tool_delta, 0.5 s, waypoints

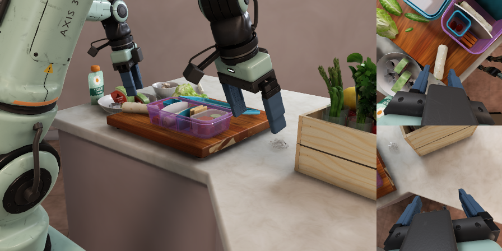R 123 249 755, 31 93 21, 54 1 -84, 94. L -157 331 1260, 22 97 5, -22 10 -97, 47. Camera 443, 0 33 94, 100 0 0

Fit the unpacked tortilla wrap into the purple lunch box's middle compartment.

R496510497499500501501 L500499500500500500500
